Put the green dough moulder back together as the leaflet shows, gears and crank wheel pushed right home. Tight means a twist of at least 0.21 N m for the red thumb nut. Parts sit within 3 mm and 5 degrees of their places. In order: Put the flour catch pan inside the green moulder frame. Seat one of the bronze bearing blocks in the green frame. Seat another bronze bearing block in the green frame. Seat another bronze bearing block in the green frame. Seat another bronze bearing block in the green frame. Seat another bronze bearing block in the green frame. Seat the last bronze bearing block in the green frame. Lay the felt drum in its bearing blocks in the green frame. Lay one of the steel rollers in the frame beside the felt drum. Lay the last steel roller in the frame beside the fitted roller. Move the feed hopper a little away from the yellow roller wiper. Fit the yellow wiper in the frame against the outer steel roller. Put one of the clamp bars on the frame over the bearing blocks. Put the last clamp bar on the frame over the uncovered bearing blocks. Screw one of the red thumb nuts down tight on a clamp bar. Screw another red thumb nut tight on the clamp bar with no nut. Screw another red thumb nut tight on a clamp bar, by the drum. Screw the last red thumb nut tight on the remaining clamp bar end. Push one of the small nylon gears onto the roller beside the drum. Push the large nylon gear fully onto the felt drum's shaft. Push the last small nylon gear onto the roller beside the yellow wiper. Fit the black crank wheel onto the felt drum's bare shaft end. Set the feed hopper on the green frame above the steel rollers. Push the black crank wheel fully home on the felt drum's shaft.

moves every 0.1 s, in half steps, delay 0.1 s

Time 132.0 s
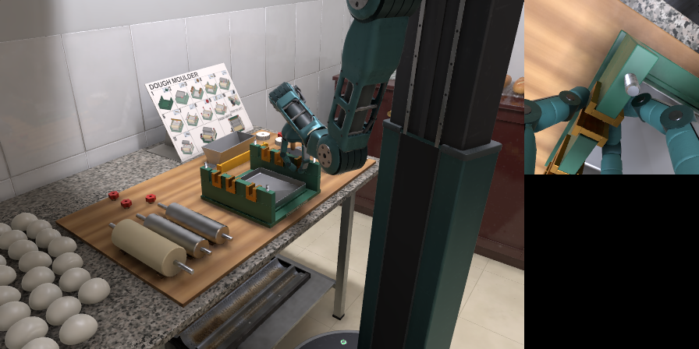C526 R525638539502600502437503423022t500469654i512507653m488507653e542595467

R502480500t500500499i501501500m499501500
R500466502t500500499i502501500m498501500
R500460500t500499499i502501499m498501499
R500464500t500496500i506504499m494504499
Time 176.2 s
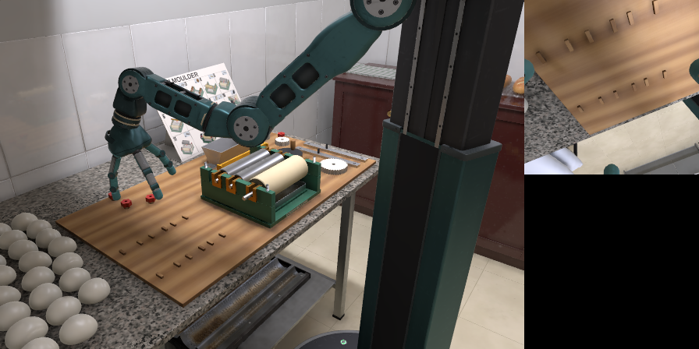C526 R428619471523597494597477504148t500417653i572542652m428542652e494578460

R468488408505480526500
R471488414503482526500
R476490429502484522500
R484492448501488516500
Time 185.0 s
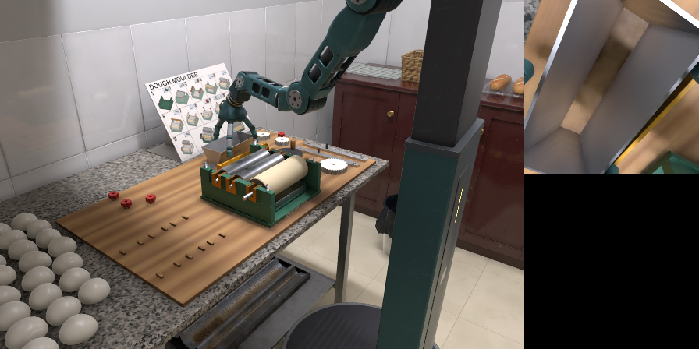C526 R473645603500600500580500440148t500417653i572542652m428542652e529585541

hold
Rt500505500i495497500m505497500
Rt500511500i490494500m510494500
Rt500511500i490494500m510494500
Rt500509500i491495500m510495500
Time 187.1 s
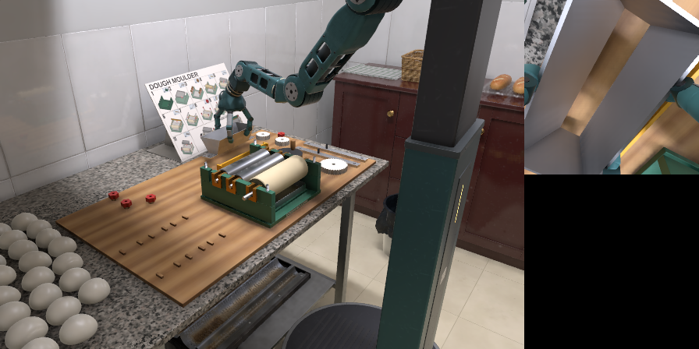C526 R472639610500600500580500440096t500426652i541524653m459524652e527580547

hold
hold
hold
hold
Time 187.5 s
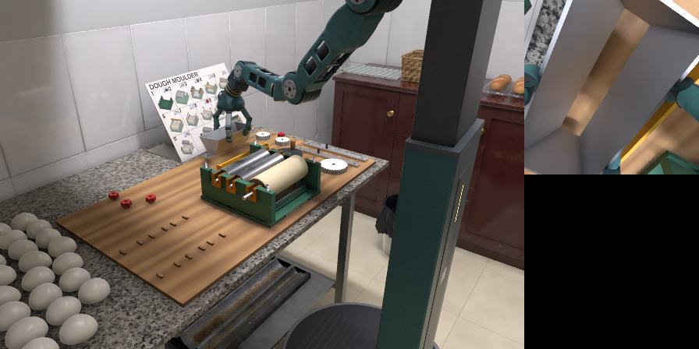C526 R472639610500600500580500440097t500426652i542524653m459524652e526580547

R498500500
R500502500502500502500
R500504500
R502508500503500504500
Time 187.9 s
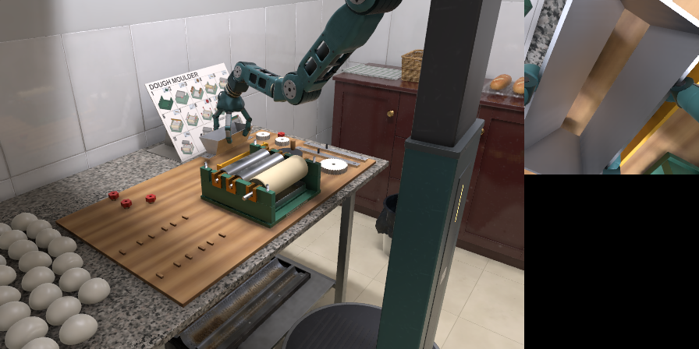C526 R472639610499600501580501440097t500426652i542524653m459524652e527580547

R502508500503500504500
R504510499503500504500
R502508500
R502508498503500504500
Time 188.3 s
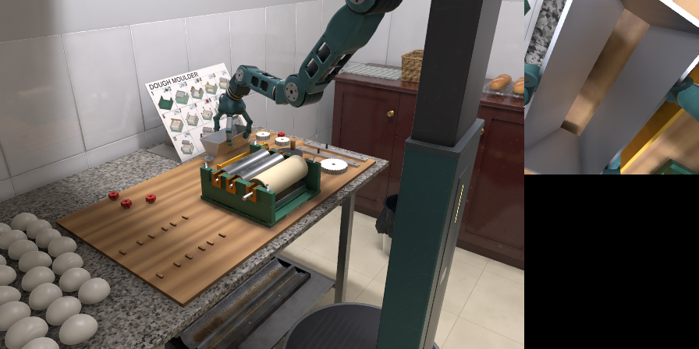C526 R472642610497600502580504440097t500426652i542524653m459524652e528582546

R500508498
R500508500
R500508500
R500508500
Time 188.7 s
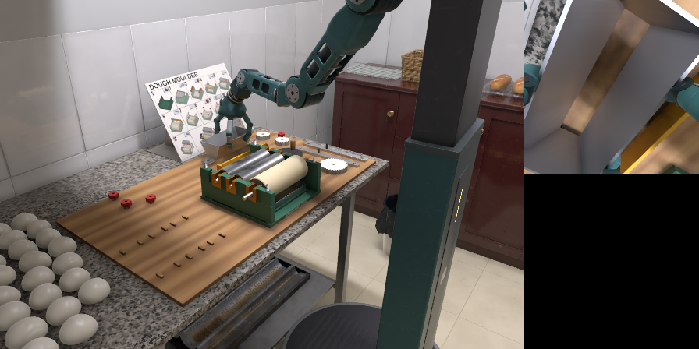C526 R472644610496600503580505440097t500426652i542524653m459524652e528582545

R502508500
R502508500
R500506500
R500502500
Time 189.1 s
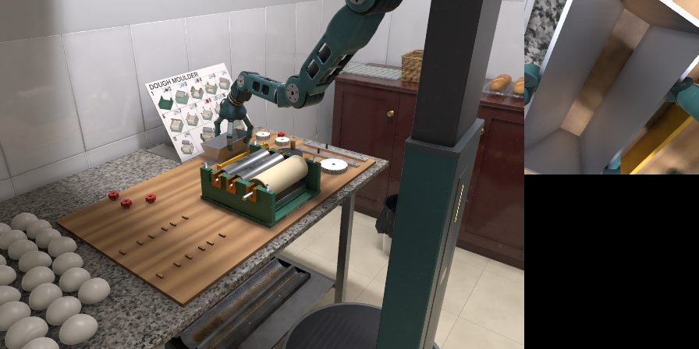C526 R472646610496600503580505440097t500426652i542524653m459524652e528582545

hold
R500502500
hold
hold
R500498500500500500500
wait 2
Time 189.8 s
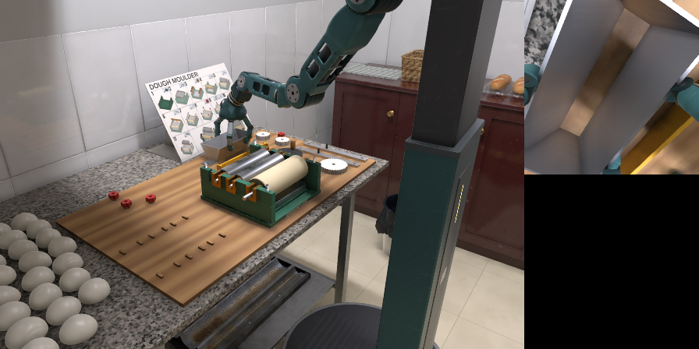C526 R472646610496600503580506440097t500426652i542524653m459524652e528582545

hold
R500498500
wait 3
R500500500t500519503i493496500m507496500
Rt500513503i502501502m498501502
Rt500503502i516509502m484509502
Rt500498501i524514500m475514500
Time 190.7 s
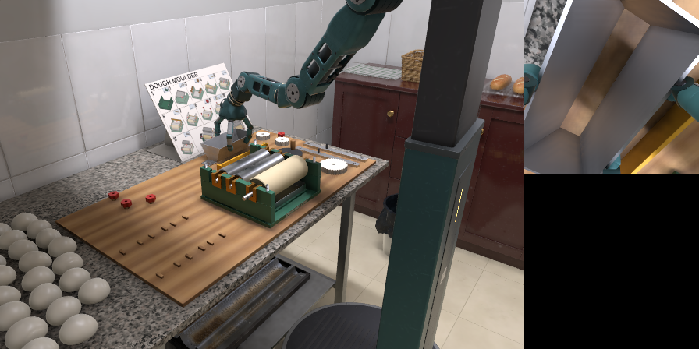C526 R472646610496600504580506440101t500425652i544525654m456525654e528582545

Rt500496500i523513497m477513497
Rt500495499m486508497
Rt500497500i505503499m496503499
Rt500499500i501500500
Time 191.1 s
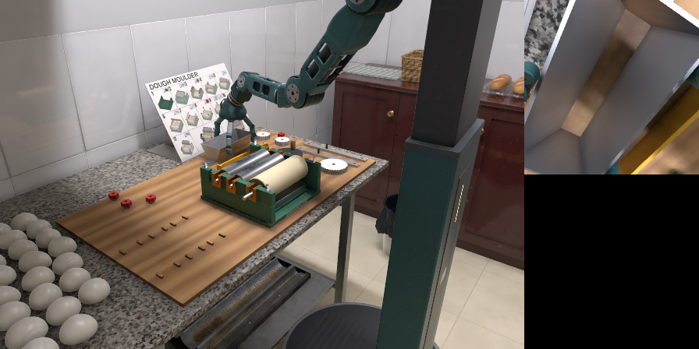C526 R472646610496600504580506440141t500421652i568540652m431540652e528582545

Rt500501500i499499500
hold
R500496500
R500488500
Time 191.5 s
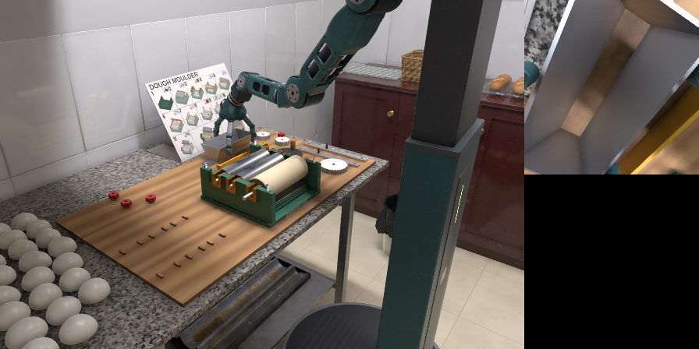C526 R472646610496600503580506440140t500422652i568539652m432540653e528582545

R500476500m501500500
R500460498
R500448500
R500444500
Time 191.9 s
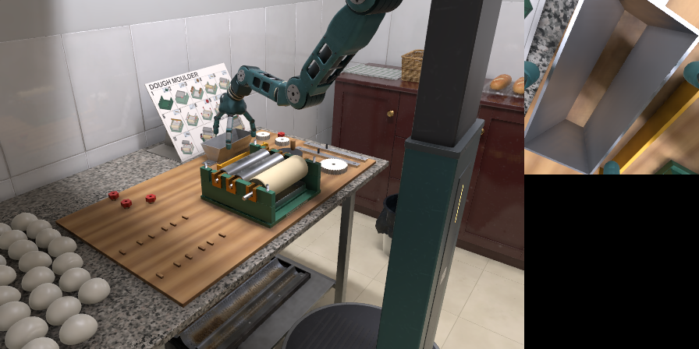C526 R472638610496600504580506440140t500422652i568539652m432539653e529583545

R500446500
R498456500
R498466500
R500482500
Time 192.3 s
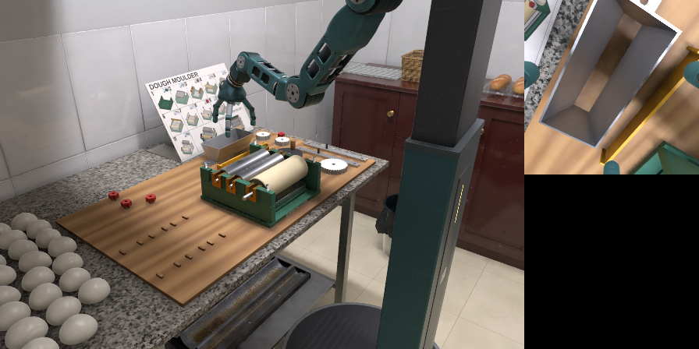C526 R472628610495600504580506440140t500422652i568539652m432539653e528582545

hold
hold
R502500498t500501500i499500500
R513498483498500498500t500506500i494497500m505497500
R530498466495500497500t500511500i490494500m510494500
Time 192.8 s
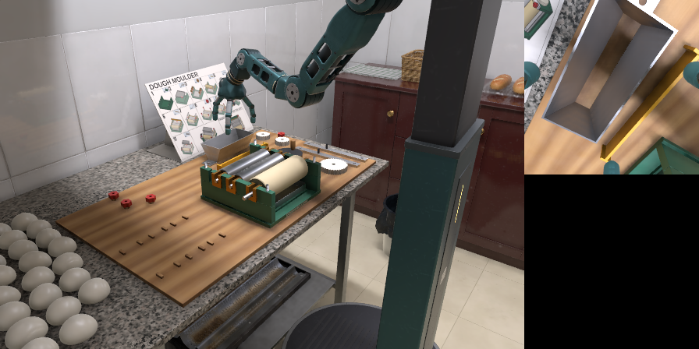C526 R472627609496600503580506440138t500423652i567539652m433539653e528582545

R547496446493502497500t500511500i490494500m510494500
R556496432491504496500t500507500i490494500m509495500
R552508431491504496500t500505500i489494500m510494500
R538524442493504497500t500505500i489494500m510494500
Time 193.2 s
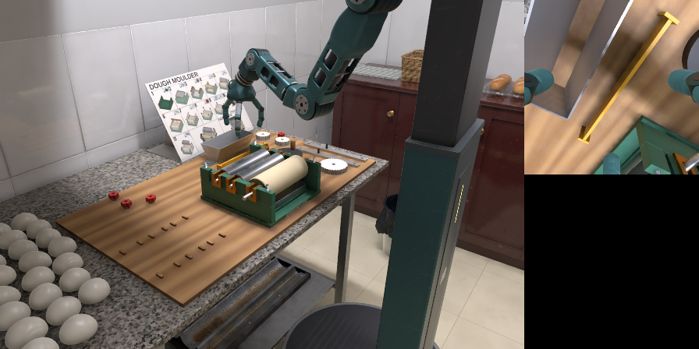C526 R484627596498600498579500438107t500436652i552530652m447531653e536590536

R515546462t500506500i489494500m510494500
R497562484502502498500t500508500i489494500m510494500
R488562500504502497500t500508500i490494500m510494500
R487550507506500497500t500509500i490494500m510494500
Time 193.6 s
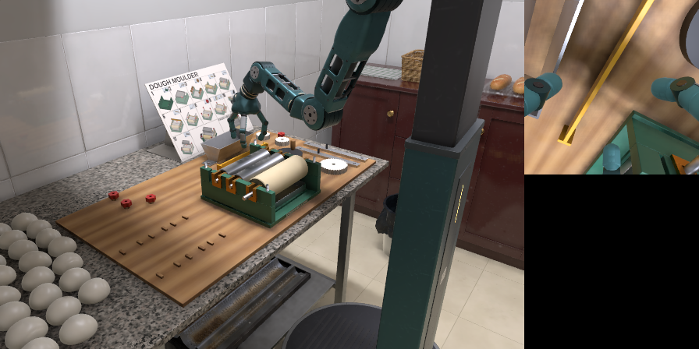C526 R485637591499600498578499437085t500443652i541523652m458524653e539593530

R491528508504500499500t500508500i490494500m511494500
R496510503t500510500i490494500m511494500
Rt500512500i490494500m511494500
Rt500512500i490494500m511494500
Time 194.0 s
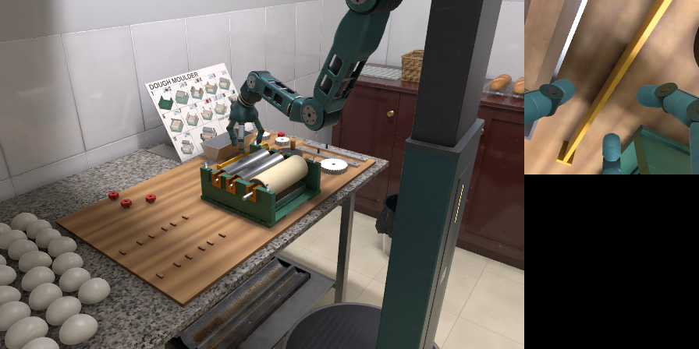C526 R484642592500600500577500437053t500458652i527516653m472516653e538593530

Rt500512500i496497500m505497500
Rt500512500i496498500m505497499
Rt500506500i499499500m502499499
Rt500504499i491495497m510494497
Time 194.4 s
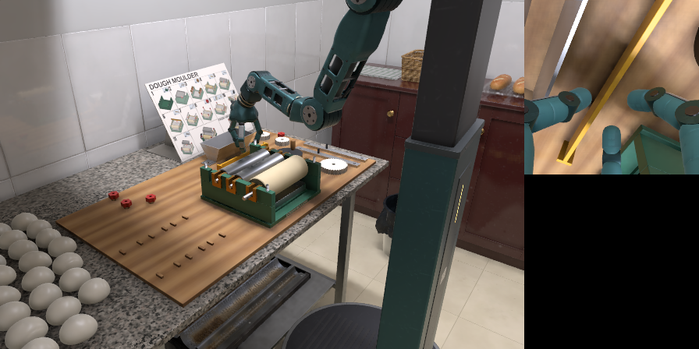C526 R484642592500600500577500437034t500472652i521512653m479512652e538593530

Rt500503500i499499500m501499500
Rt500505499i495497498m504497498
Rt500512496i488493494m511494494
Rt500499500i502501501m498501501
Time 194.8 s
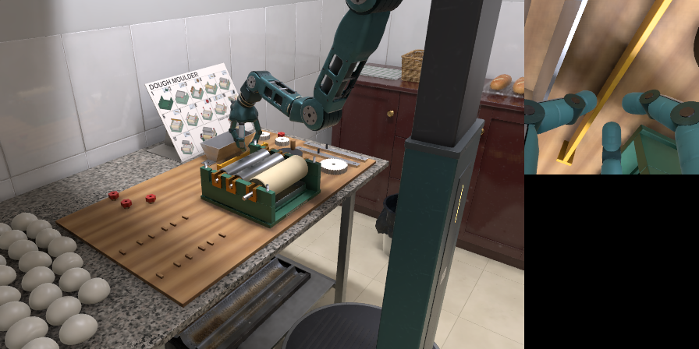C526 R484642592500600500577500437023t500477652i516509651m484509651e538593530

Rt500497502i507504503m494504503
hold
hold
hold
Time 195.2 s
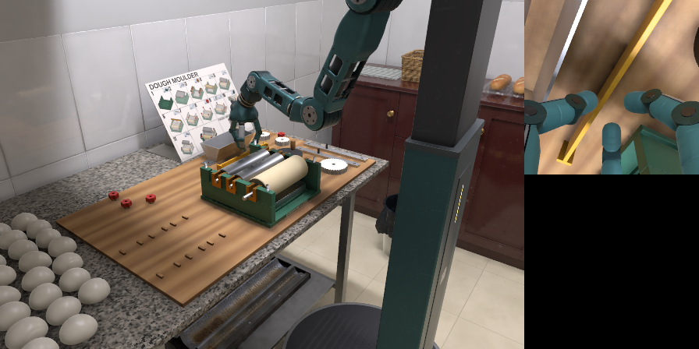C526 R484642592500600500577500437029t500476653i519511652m481511652e538593530

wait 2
R498510500
R498520500
R498526500
R500528500
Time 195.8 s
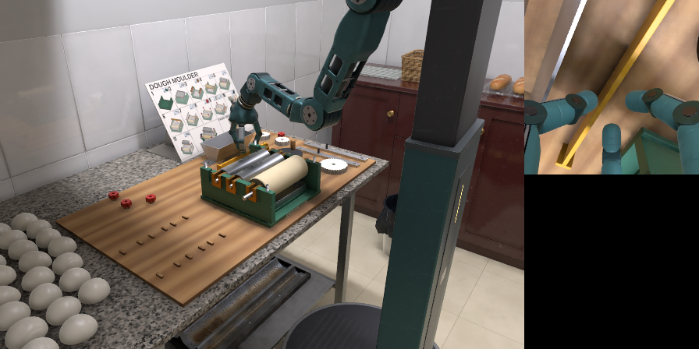C526 R483644592500600500577500437030t500476653i520512653m480511652e538593530

R500524500
R500518500
hold
hold
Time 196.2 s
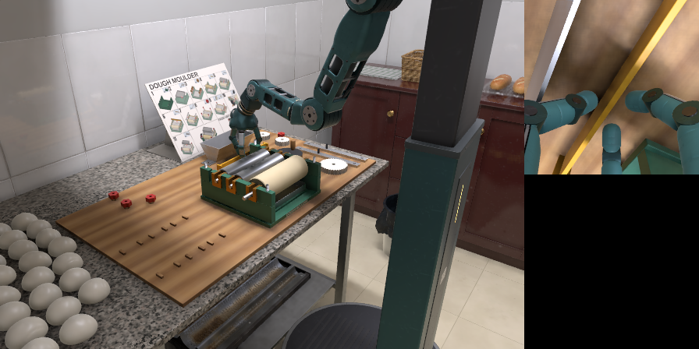C526 R483649592500600500577499437030t500476653i520512653m480511652e539593530

R500500500
hold
Rt500503500i497499500m502499500
Rt500505500i496497500m504498500
Rt500505500i495497500
Rt500505500i495497500m504498500
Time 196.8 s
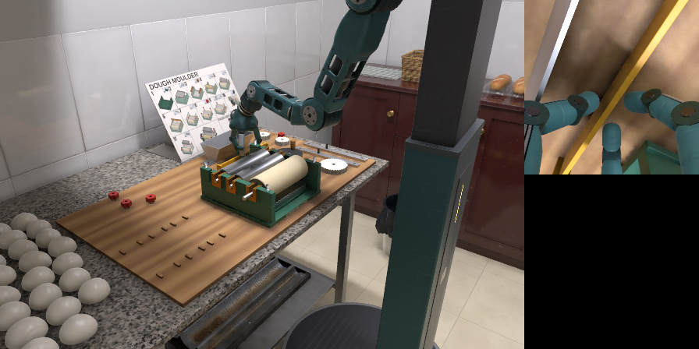C526 R483650592500600500577500437025t500479653i518511653m482510652e539593530

Rt500505500i495497500m504498500
Rt500505500i495497500m504498500
Rt500505500i495497500m504498500
Rt500506500i495497500m504498500
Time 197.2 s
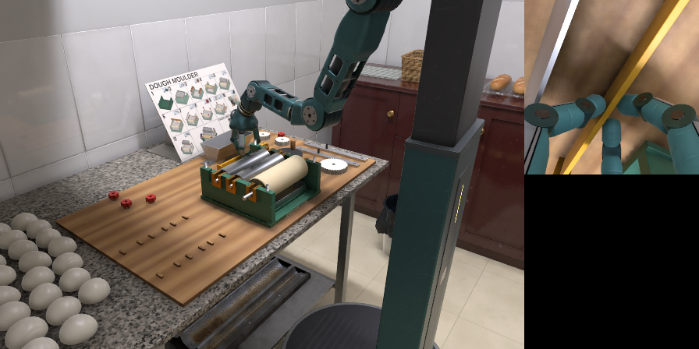C526 R483650592500600500577500437013t500485653i512507653m486508652e539593530

Rt500500499i499500499m504497500
Rm505497500
Rt500500499m506497499
Rm506497499
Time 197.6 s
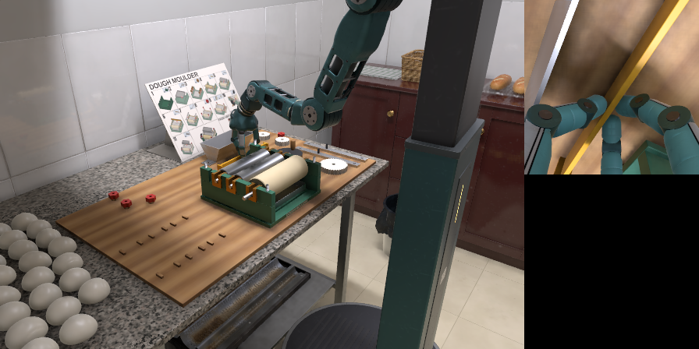C526 R483650592500600500577500437009t500485653i511506653m490506653e539593530

Rt500505498i495497498m506496497
Rt500512494i486492492m514492490
Rt500519489i479488485m522487482
Rt500520488i480489485m522487482
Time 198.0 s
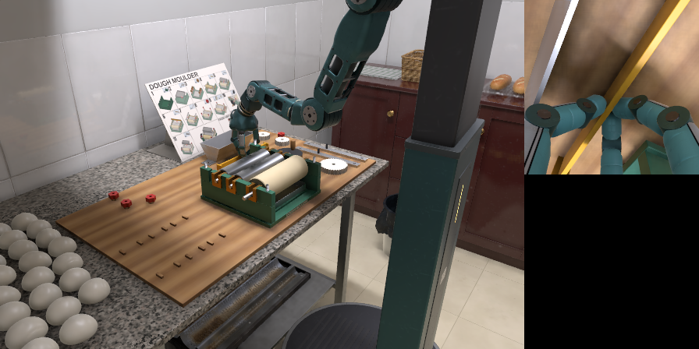C526 R483650592500600500577500437002t500486653i507504651m494503652e539593530

R500498500t500520489i482489487m521488484
R500486500i481489486
R500470500502498502500
R502450498505490503500
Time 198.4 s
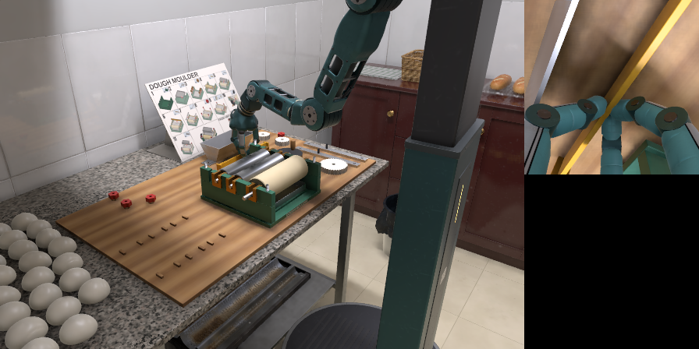C526 R483648592500600500577500437001t500487652i506504650m494503651e539593530

R505432495507482505500
R509414492512470508500
R512406490514458512500
R516402487518450511500
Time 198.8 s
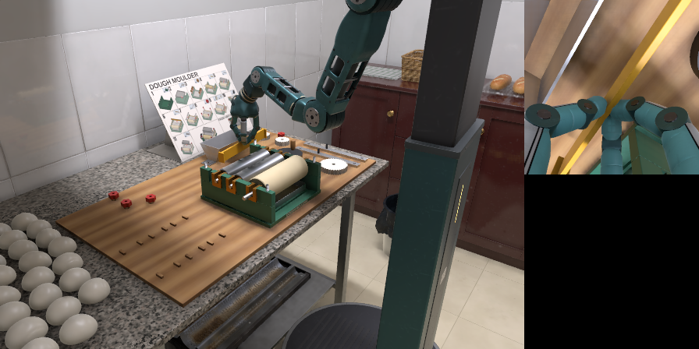C526 R484635591496600505585506448001t500487652i506504650m494503651e541594528

R518402486522444510500
R517412484526440509500
R517422484528440509500
R513436485530440507500m520488485
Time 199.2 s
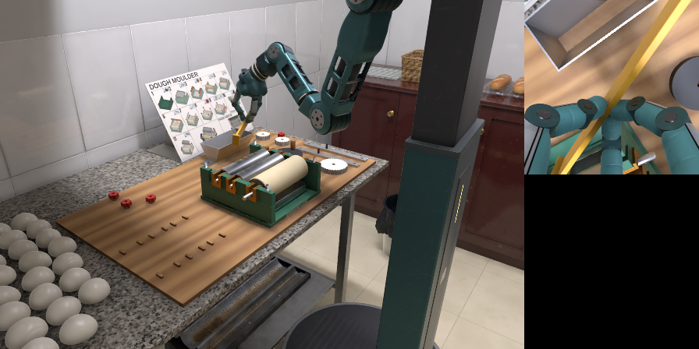C526 R488613588481596520598520493001t500487652i506504650m494503651e546595528

R512446486533438504500
R508458488535438502500
R504468491536440499500
R501480494538442497500
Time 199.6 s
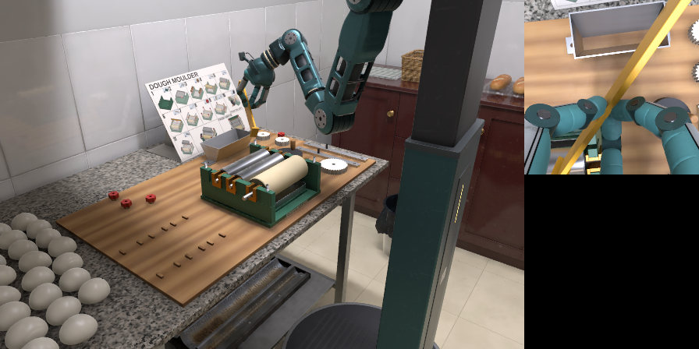C526 R489602585467589532590518541001t500487652i506504650m494503651e547595529

R499490494540444495500
R495502497542446494500
R491512498544446494500
R487524496545446491500t500520489m519488486
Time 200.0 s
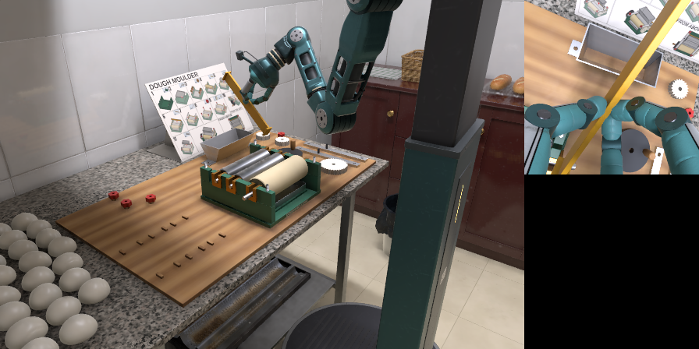C526 R489600585457580541569501572001t500487652i506504650m494503651e548596528

R485534497547448489500
R485538499546450487500
R488536500548452485500
R490532502546454483500
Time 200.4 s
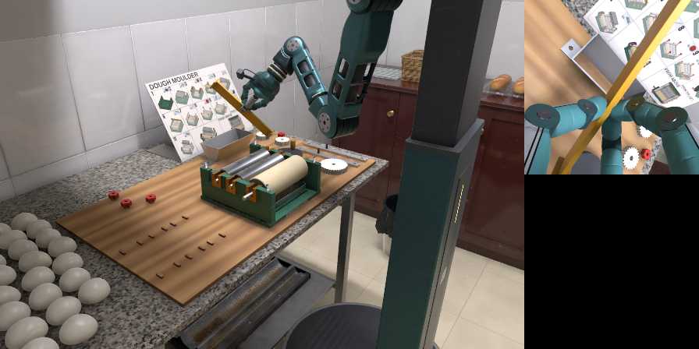C526 R485607585444568548532465588001t500487652i506504650m494503651e550597523

R490528502543458482500
R492522501535466483500
R494516501526474489500m519488486
R498508500515486493500m518488486
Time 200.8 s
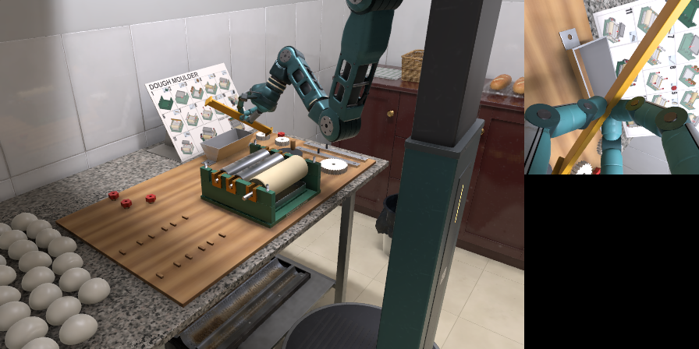C526 R483612585438561550504440580001t500487652i506504650m494503651e550598521

R500502500i481488485m518488486
Rm518488486
Rm518488486
R500500500502500500500m518488487
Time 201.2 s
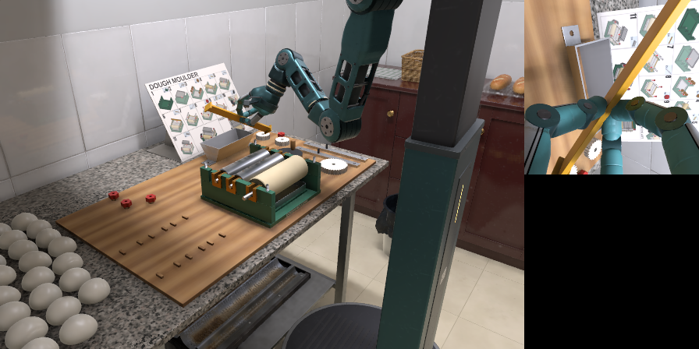C526 R483613585437560550498435576001t500487652i506504650m494503651e550598520

R500500502509490494500i480488485m518488487
R499500504520480488500m518488487
R499500506533470481500m518488487
R499498506542462474500m518488487
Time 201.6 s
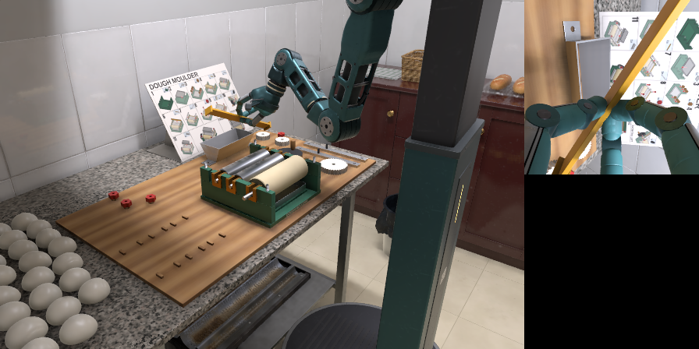C526 R483613586435558549486427567001t500487652i506503650m494503652e549598520

R501494508545456469500m518488487
R501488508547454467500i480488484m518488487
R503480506547452467500i480488484m518488487
R503474504544452465500i480488484m517488487
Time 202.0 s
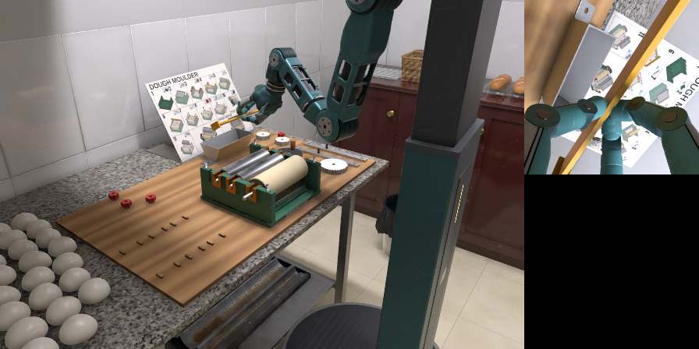C526 R483612587432557547452418531001t500487652i506503650m494503652e548598520

R505468503544452461500i480487484m517488487
R504464499542452462500i480487484m517488487
R503460495539450460500i480487484m517488488
R502456491537450460500i480487484m517488488
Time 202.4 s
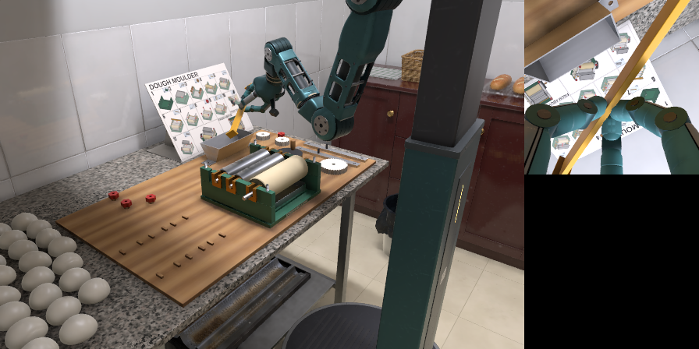C526 R484604587433563540426436478001t500487652i506503650m494503652e544597522

R501456485535448459500i480487484m517488488
R500460480531448458500i480487484m517488488
R499470474528446456500i480487483m517488487
R496482468526444456500i480487483m517488487
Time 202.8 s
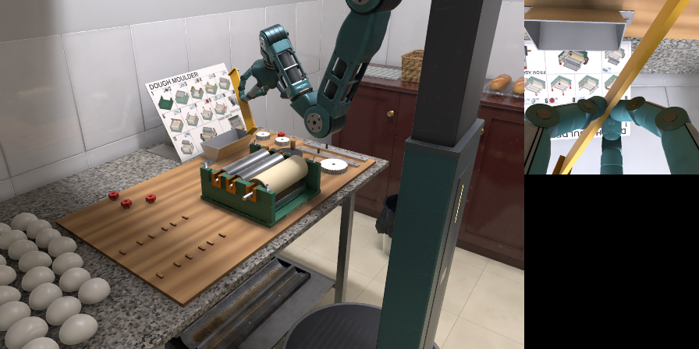C526 R485596583441575531428469438001t500487652i506503650m494503652e539595523

R495496462523442459500i480487483m517488487
R496508458521442459500i480487484m516488488
R495518454519440460500i480487483m516488488
R493526452515438461500i480487483m516488488
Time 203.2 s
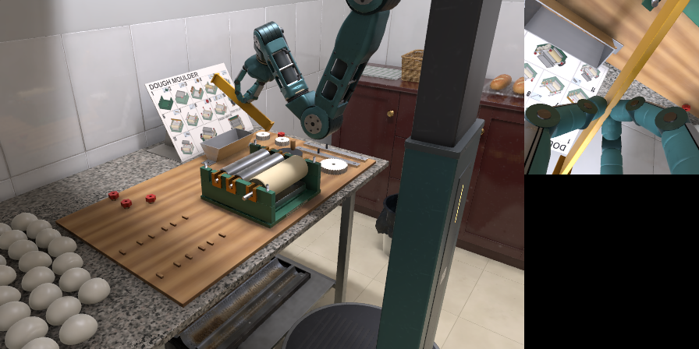C526 R484597574455587521457500410001t500487652i506503650m494503652e538596520

R491534451513436463500i480487483m516488488
R491538451512436465500i479486483m516488488
R492540449508434468500i479486483m516488488
R492542447506434468500i479486483m516488489
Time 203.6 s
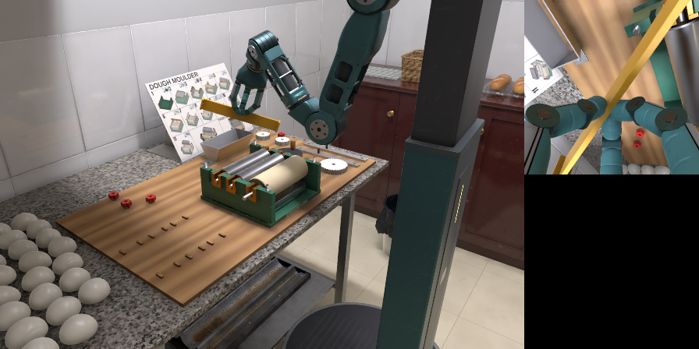C526 R482605563472595511505513401001t500487652i506503650m494503652e541597515

R492546445505432471500i479486483m516488489
R492548445503432473500i479486482m516488488
R492544447499434476500i479486482m516488488
R493542451497438476500i479486482m516488488
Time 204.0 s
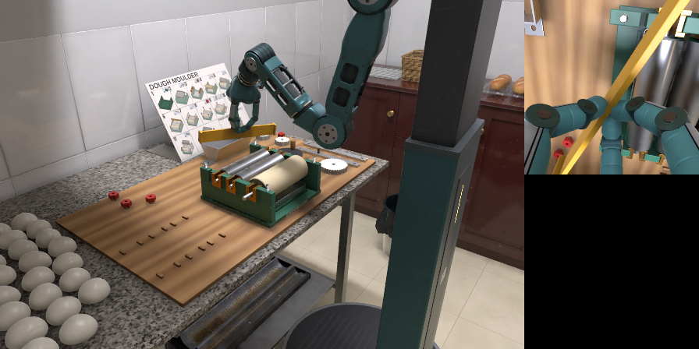C526 R481614553487599505549510414001t500486652i506503650m494503652e544598511

R494534458497448482500i479486482m516488488
R496526468495460487500i479486482m516488488
R499514484497478494500i479486482m515488489
Ri479486482m515488489
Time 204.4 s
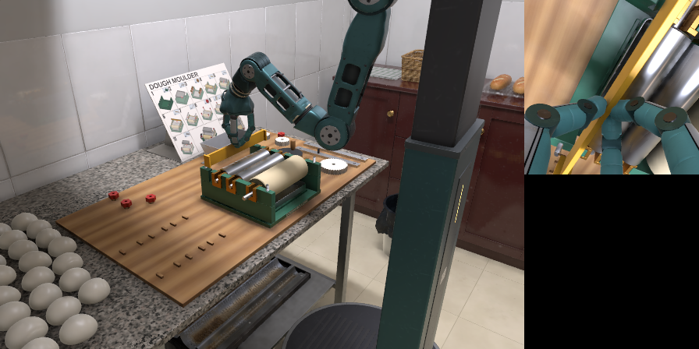C526 R480621544500600500577501436001t500486652i506503650m494503652e545599510

Ri479486482m515488489
R500498500500502500500i479486482m515488489
Ri479486482m515488489
Ri479486482m515488489
